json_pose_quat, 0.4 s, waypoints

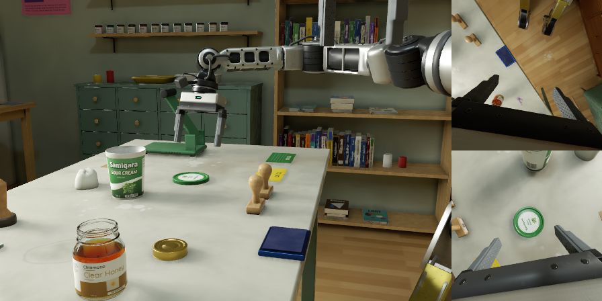R 364 -610 102, 25 15 -96, 54 -84 0, 110. L 403 -27 344, 0 0 -100, 0 100 0, 110. Camera 863 429 325, -48 -85 -21, -87 49 -1
{"right": {"position": [0.364, -0.610, 0.102], "rotation": [0.040, -0.950, -0.276, -0.141], "gripper": 0.110}, "left": {"position": [0.403, -0.027, 0.344], "rotation": [0.000, -0.001, 1.000, 0.000], "gripper": 0.110}}

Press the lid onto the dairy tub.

{"right": {"position": [0.364, -0.614, 0.094], "rotation": [0.035, -0.956, -0.258, -0.133]}}
